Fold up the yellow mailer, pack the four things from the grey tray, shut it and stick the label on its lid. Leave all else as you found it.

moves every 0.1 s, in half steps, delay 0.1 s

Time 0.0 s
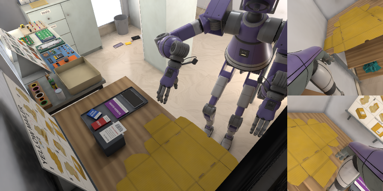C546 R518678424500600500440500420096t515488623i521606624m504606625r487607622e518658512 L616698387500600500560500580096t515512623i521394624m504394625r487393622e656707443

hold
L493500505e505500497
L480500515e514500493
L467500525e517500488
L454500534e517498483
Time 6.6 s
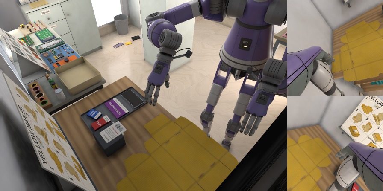C546 R505649396500600500442500418096t515488623i521606624m504606625r487607622e507617489 L591669371500600500558500582096t515512623i521394624m504394625r487393622e650672420

B505500500
B504500500
hold
B502500500
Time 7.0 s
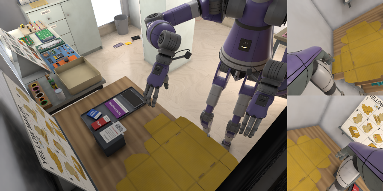C546 R504649394500600500443500418096t515488623i521606624m504606625r487607622e505617487 L590669369500600500557500582096t515512623i521394624m504394625r487393622e649672418

hold
hold
L498500499
hold
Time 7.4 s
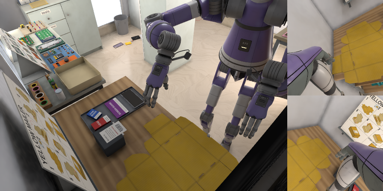C546 R504649394500600500443500418096t515488623i521606624m504606625r487607622e505617487 L590669369500600500557500582096t515512623i521394624m504394625r487393622e649672417

hold
hold
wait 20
B502499501
B511495505
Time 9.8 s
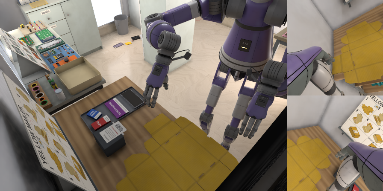C546 R504649394500600500443500418096t515488623i521606624m504606625r487607622e505617487 L590669369500600500557500582096t515512623i521394624m504394625r487393622e649672417

B526489511
B539484516
B545482519
B541483517
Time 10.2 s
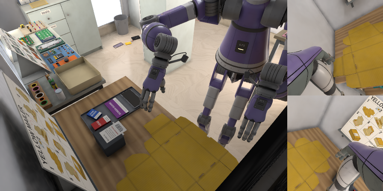C546 R498649386499600499445499417096t515488623i521606624m504606625r487607622e496617478 L585669363500600500555500583096t515512623i521394624m504394625r487393622e642672413

B530488513
B514495506
hold
hold
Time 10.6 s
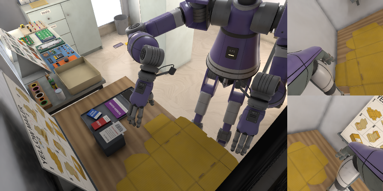C546 R488650372500600500448500414096t515488623i521606624m504606625r487607622e484617465 L576669352501600501552499586096t515512623i521394624m504394625r487393622e632672405

hold
hold
hold
hold
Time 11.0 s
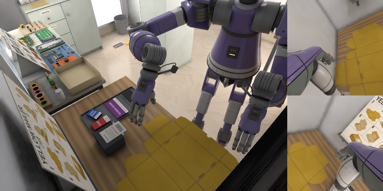C546 R490649373500600500448500415096t515488623i521606624m504606625r487607622e485617466 L577669353500600500552500585096t515512623i521394624m504394625r487393622e633672406

hold
hold
R505504497498500496500
R519508492495500488500
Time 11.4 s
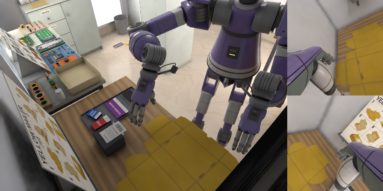C546 R490649373500600500448500415096t515488623i521606624m504606625r487607622e485617466 L577669353500600500552500585096t515512623i521394624m504394625r487393622e633672406

R534512487491498480500
R548516483489498470500
R561518480486500460500e505518504
R574516476482502449500e505522507
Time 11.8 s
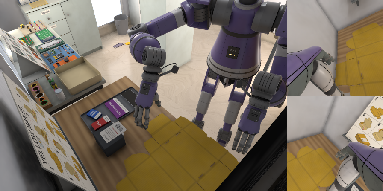C546 R497652370514599494449502414096t515488623i521606624m504606625r487607622e485620466 L577669353500600500552500585096t515512623i521394624m504394625r487393622e633672406

R583508475480504439500e506528508
R588500474479508431500e508534509
R588486474478512423500e510538513
R584472476478516410500e513542516
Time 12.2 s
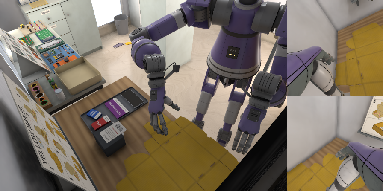C546 R516653364553582480449512415096t515488623i521606624m504606625r487607622e487625468 L577669353500600500552500585096t515512623i521394624m504394625r487393622e633672406

R570456478480522401500e515546520
R548444480483526395500e518546522
R524434481483530385500e519548524
R492424481485534379500e522546523
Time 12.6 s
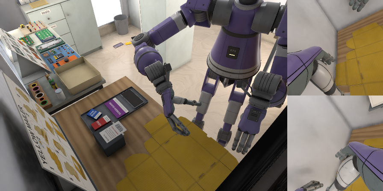C546 R532642358588525461454536419096t515488623i521606624m504606625r487607622e490635471 L577669353500600500552500585096t515512623i521394624m504394625r487393622e633672406

R464426484488536376500e525546520
R439426486487538371500e527544514
R421432489487538365500
R412436490484532352500
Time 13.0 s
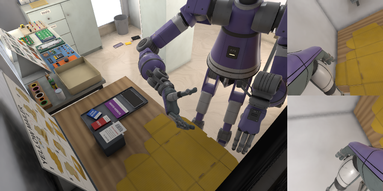C546 R525623354559446441479561423096t515488623i521606624m504606625r487607622e495644475 L577669353500600500552500585096t515512623i521394624m504394625r487393622e633672406

R414442491480522341500e551554467
R425460493474512336500e557548453
R436482499470508335500e562544447
R442518507469506340500e564542454
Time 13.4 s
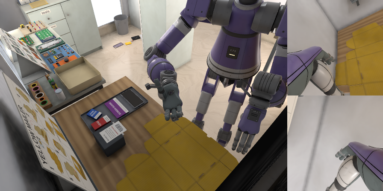C546 R503610352463423447532543415096t515488623i521606624m504606625r487607622e504654469 L577669353500600500552500585096t515512623i521394624m504394625r487393622e633672406

R440564516472510345500e562540468
R439608530477520352500e558536486
R445644545482528361500e553534502
R455666561487538368500e547534515
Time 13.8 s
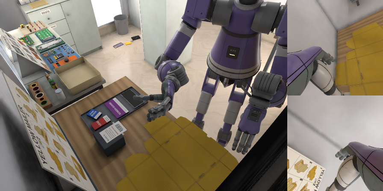C546 R487626357407498463536477410096t515488623i521606624m504606625r487607622e517662463 L577669353500600500552500585096t515512623i521394624m504394625r487393622e633672406

R472672575492544377500e542532524
R494660583497548391500e540528527
R510648586499550401500e537524528
R522628583502550413500e532520527
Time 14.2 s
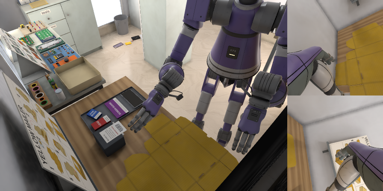C546 R482664373434574487476463410096t515488623i521606624m504606625r487607622e526669468 L577669353500600500552500585096t515512623i521394624m504394625r487393622e633672406

R530604577503546427500e528516523
R534584569504542439500e526514522
R531564557507536451500e521510515
R527548546506528461500e517506511
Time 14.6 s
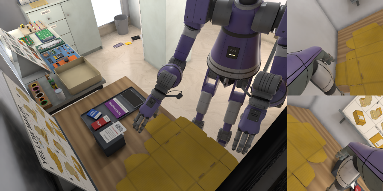C546 R490689390484599502433491426096t515488623i521606624m504606625r487607622e533673474 L577669353500600500552500585096t515512623i521394624m504394625r487393622e633672406

R522534533504520473500e511504509
R513520521504514483500e506502505
R507510511
R502502501
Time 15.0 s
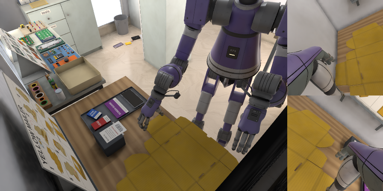C546 R496697398508600506422510439096t515488623i521606624m504606625r487607622e536674476 L577669353500600500552500585096t515512623i521394624m504394625r487393622e633672406

R500500500500500500500
hold
hold
R510502488499484502500t500505501i500495501m500494500r500494500 L487512510496506505500t500495501i500505501m500506500r500506500e519504505
R522502477497470500500t500511501i500489501m500489500r500489500 L472526518491514508500t500489501i500511501m500511500r500511500e542508509
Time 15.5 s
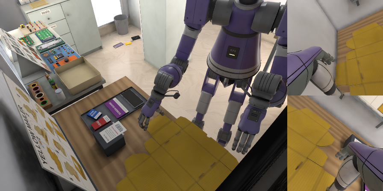C546 R496698398508599506421510439096t515488623i521606624m504606625r487607622e536674476 L577669353500600500552500585096t515512623i521394624m504394625r487393622e633672406

R530502470497460500500t500508501i500491501m500488500r500488500 L463538526488518511500t500489501i500512501m500512500r500512500e551510516
R532502467497454500500t500506500m500495500r500495500 L457542530487520513500t500487500i500512500m500512500r500512500e543510530
R535504464496450502500t500501500r500496500 L456546531484522513500t500488500i500511500m500512500r500512500e536512538
R494496508500512500500t500508501i500496500m500499500r500498500 L499500502502502501500t500488500i500511500m500512500r500512500
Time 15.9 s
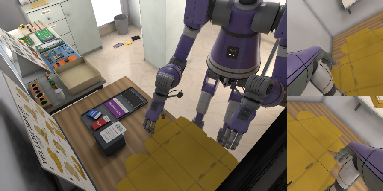C546 R502698393506600507441509420082t515498624i521595626m504595625r488595622e533674476 L571675357495600494560508580077t515499624i521408626m504407625r488407622e640674408

Rt500515501i500492501m500496500 L499502502500502500500t500498500i500501500m500503500r500506500
Rt500519501i500490501m500494500 Lt500495500i500501500m500501500r500505500
Rt500515500i500491501m500494500 Lt500495500i500502500m500500499r500504500
Rt500510499i500493500m500495500 Li500503500m500501500
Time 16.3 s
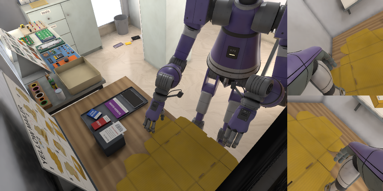C546 R501698394507600506437509423064t515511625i521588626m504592625r488593622e534674476 L571674357494600494560508579060t515490624i521415626m504416625r488417622e640674408

Rt500485499i500507499m500503500 Lt500491500i500506500m500503500
Lt501482497i500511499m500507500
Lt500501500i500503500m500504500
Lm500503500
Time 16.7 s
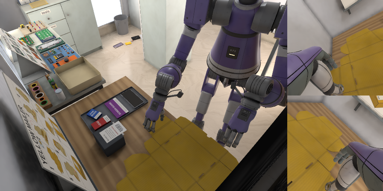C546 R501698394507600506437509423068t515507625i521590626m504591625r488593622e534674476 L571674357494600494560508579043t515479624i521422625m504419625r488421622e640674408

Lt499510501 B499498501
B498493505
B496486511
B494479517
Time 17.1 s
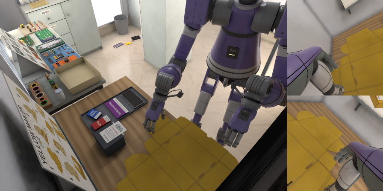C546 R501698394506600507437509423076t515501625i521592626m504592625r488593622e533674477 L571675358494600494560508580048t515485624i521422626m504422625r488421622e640674409

B492473521
B491469524
B491467525
R498500499 B491465527
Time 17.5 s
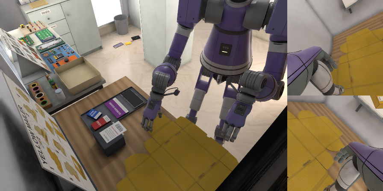C546 R497698396506600507442509419076t515501625i521592626m504592625r488593622e525674481 L570674364495600494555508583048t515485624i521422626m504422625r488421622e635674420

B491466527
B491468525
B492472521
B494478517
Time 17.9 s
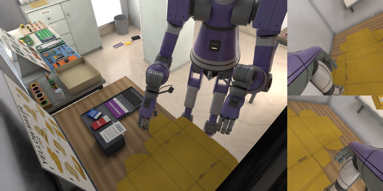C546 R492698399506600507448509415076t515501625i521592626m504592625r488593622e513674485 L567674373495600493548508587048t515485624i521422626m504422625r488421622e629674433

B496485513
B497491507
hold
hold
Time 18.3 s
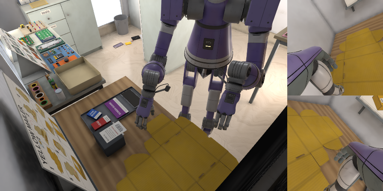C546 R490698400505600508452509413076t515501625i521592626m504592625r488593622e508674487 L565674377496600493545508589048t515485624i521422626m504422625r488421622e625674440

hold
hold
hold
hold
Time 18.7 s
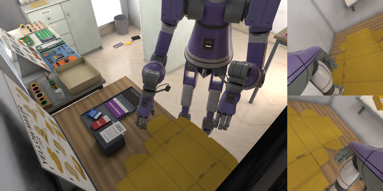C546 R490698400505600508452509413076t515501625i521592626m504592625r488593622e508674487 L566675377495600493545508589048t515485624i521422626m504422625r488421622e625674440

hold
hold
R501500498
R511498486498492499500
R532498467496480499500e490494484
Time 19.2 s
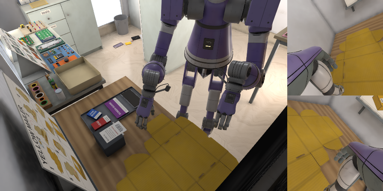C546 R490698400505600508452509413076t515501625i521592626m504592625r488593622e508674487 L566674377495600493545508589048t515485624i521422626m504422625r488421622e625674440

R554496446493466499500e482488472
R574494432491454498500e476482463
R592494426491446498500e471476453
R603500429491440498500e466470446
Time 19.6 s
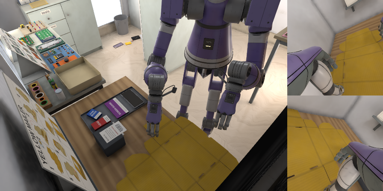C546 R503697387505600504479505402076t515501625i521592626m504592625r488593622e504671481 L566674377495600493545508589048t515485624i521422626m504422625r488421622e624674440

R605506436491438498500e464464447
R594510448491440498500e462456445
R577516460494444498500e461452447
R555524470496450499500e461450450
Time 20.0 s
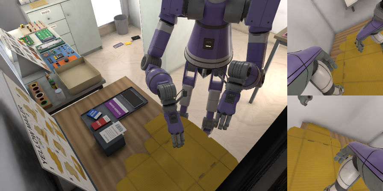C546 R524699374504600501523500403076t515501625i521592626m504593625r488593622e497664469 L566674377495600493545508589048t515485624i521422626m504422625r488421622e624674440

R531528479499462502500e465450458
R508526481499472502500e466448462
R489522485499480502500e472454471
R479518488497486503500e477462478
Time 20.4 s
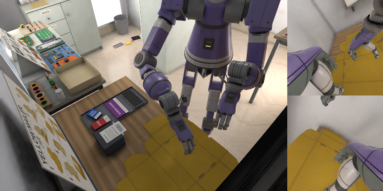C546 R530704370502600501548500412076t515501625i521592626m504593625r488593622e490653459 L566674377495600493545508589048t515485624i521422626m504422625r488421622e624674440

R478512489497492503500e483472486
R482510493e488482490
hold
R497500500
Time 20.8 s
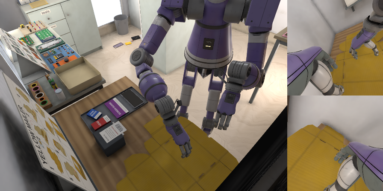C546 R526707368500600500552500415076t515501625i521592626m504593625r488593622e486646456 L566675377495600493545508589048t515485624i521422626m504422625r488421622e624674440

hold
R500500500502500501500
hold
R500502500 L504514501493506505500
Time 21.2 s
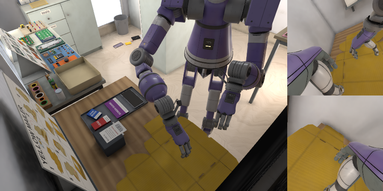C546 R525707368500600500552500415076t515501625i521592626m504593625r488593622e486646456 L566674377495600493545508589048t515485624i521422626m504422625r488421622e624674440

R500508500 L511534506484514513500
R502514501 L518552512476522519500
R503514500 L521562515471526523500
R500516500 L523568513468528526500
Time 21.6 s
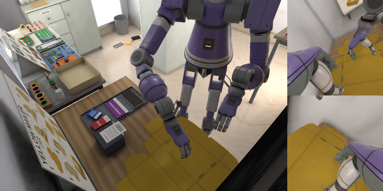C546 R525709368500600500552500415076t515501625i521592626m504593625r488593622e486647456 L568682378484597482553524581048t515485624i521422626m504422625r488421622e635675449

R500516500 L523570513467528527500
R500516500 L523570513467528527500
R500516500 L521570512467528527500
R500520500 L518572507471522526500
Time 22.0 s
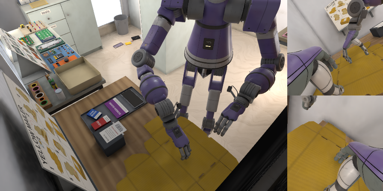C546 R525712368500600500552500415076t515501625i521592626m504593625r488593622e488648456 L571697381461585466561552560048t515485624i521422626m504422625r488421622e657669462

R500522500 L514572501478514521500
R500522500 L507570498486508514500
R500520500 L500566497491504511500
R500516500 L488554493495502509500
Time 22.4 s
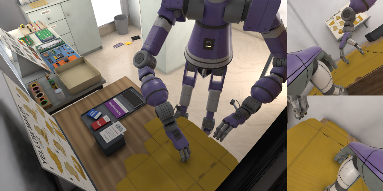C546 R526717368500600500552500415076t515501625i521592626m504593625r488593622e489649455 L573712381447574459559567545048t515485624i521422626m504422625r488421622e667662453

R500510500 L479534485496500505500
R499510502 L469518477
L462506471
L468486473503500497500
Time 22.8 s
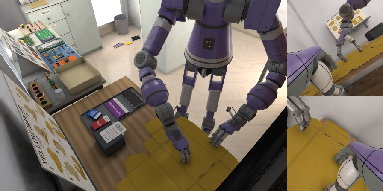C546 R526717367500600499552499415076t515501624i521592626m504591625r488593622e490650455 L568719377444571457556570543048t515485624i521422626m504422625r488421622e660665447

Rm500502501 L478466482506500492500
L479450485515500481500
Rt499501500m500503501 L471438479525500469500
L460438470531500459500t501495500
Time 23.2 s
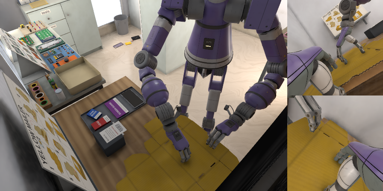C546 R526717367500600499552499415076t515501624i521592626m504591625r488593622e490650455 L563712374452580463563560549053t514490624i521422626m504422625r488421622e658666446

L451450462533500457500t502492500
R499516504 L442468455533500457500t503490500
Ri501500499 L437484451533500457500t503489500
Rt500501500m501502501 L440496453530500460500t503488500
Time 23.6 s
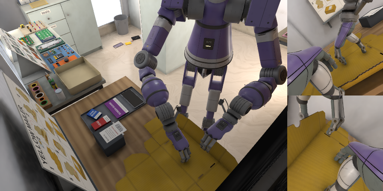C546 R526717367500600499552499415077t514501624i521592626m503593625r488593622e490650455 L555705367480597485577525559054t514491624i521422626m504422625r488421622e645668435

L445506460524500468500t503487500
Rt501501500i500500501 L460508473515500481500t503487500
L482502488506500492500
L506502505496502505500t502489499
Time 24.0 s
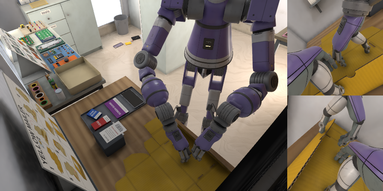C546 R526717367500600499552499415077t515501624i521593625m504593625r488593622e490650455 L546706360500600500579500561049t515485625i521422626m504422625r488421622e625663420

L526506522488506518500
Rm501501501 L543510536483508527500
L554514544480510530500t501497499
L555516543479512532500t501499500
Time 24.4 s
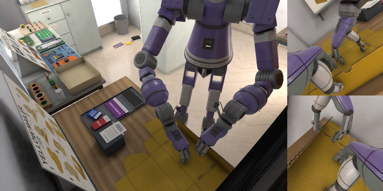C546 R525717367500600499552499415076t515501624i521592626m504593625r488593622e490650455 L552707365486599491581517556041t516478624i521422626m504422625r488421622e635666426

Rm502500501 L551514539480512530500t500501500
L537508528485508521500t499504500
L517504511t499506500
Lt499506500
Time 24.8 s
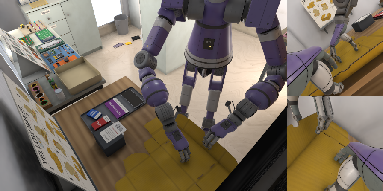C546 R525717367500600499552499415076t515501624i521592626m504593625r488593622e490650455 L561709372468593480580538547043t516480624i521422626m504422625r488421622e653665437

hold
Lt499500501i500501500
R501500506 Lt500495501i500506500m500505501r500505500
R499480502504502501500t500501501 Lt500495500m500505500
R494456498502508501500m501499501 Lt500495500i500506500m500505500r500505500
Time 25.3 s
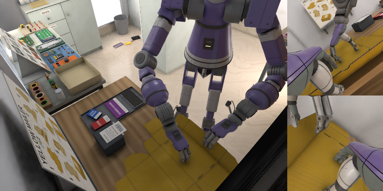C546 R525717368500600499552499415076t515502624i521592626m505594626r488593622e490650455 L561709372468593481580537547044t515483625i521424626m504423625r488422622e654665437

R488432493497516500500t500499500m499499500 Lt500495500i500506500m500506500r500505500
R479424493497524500500m499499499 Li500506500m500505500r500505500
R475416492496532502500 Lt500496500i500506500m500505500r500505500
R472412493496534502500 Lt500495500i500506500m500506500r500505500
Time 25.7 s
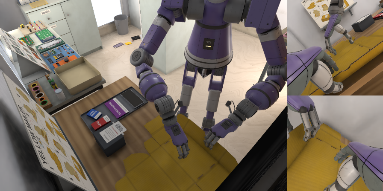C546 R523705366500600498542499409076t515501625i521592626m505592626r488593622e485647457 L561709372468593481580537547030t515476625i521432626m504431626r488429622e654665437

R472412493494534501500e476476504 Lt500495500i500506500m500505500r500505500
R475422492494530501500 Lt500495500i500506500m500505500r500505500
R483440496497524500500 Lt499495500i500506500m500506500r500505500
R488464498499514502500 Lt499495500i500506500m500505500r500505500
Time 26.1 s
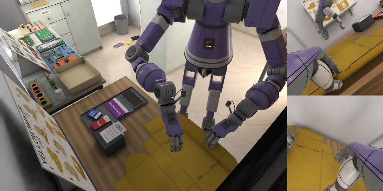C546 R517686365498600494519495402076t515501624i521592626m504592625r488593622e480642458 L561709372468593481580537547018t516471625i521439626m504437626r488435622e654664437

R496486499 Lt500495500i500507500m500506500r500505500
R500498500500500500500 Lt500495500i500507500m500506500r500505500
Lt500494500m500506500r500505500
R500502500 Lt500494499m500506499r500505500
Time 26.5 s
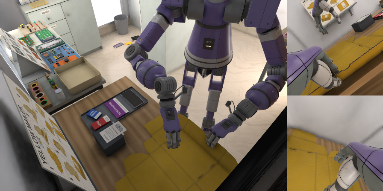C546 R516681364497600494513494401076t515501624i521592626m504592625r488593622e479641458 L561709372468593481580537547006t515466625i521446626m504444626r488441622e654664437

Lt501492498i499506498m500501499r500509500
Lt502482493i499513495m500503498r500509500
R500504500 Lt503473487i498519491m500505496
Lt503472486i498520490m500506496
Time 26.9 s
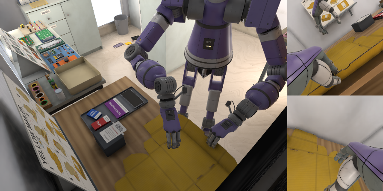C546 R516681364497600494513494401076t515501624i521592626m504592625r488593622e479641458 L561709372468593481580537547000t515462625i521448626m504448625r487450622e654664437

Lt503471486i497521490m501507497r501506497
Lm501506498
hold
hold
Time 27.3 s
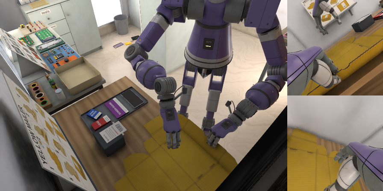C546 R516682364497600494513494401076t515501624i521592626m504592625r488593622e479641458 L561709372468593481580538547000t516462624i522449626m505450624r487452622e654665437

Rt512493500i500494500m500491500r500492500
Rt512491500i500487501m499491501r499488500
Rt512490499i502493502m498493502r496491501
Rt512491497i502487500m499488498r498488499
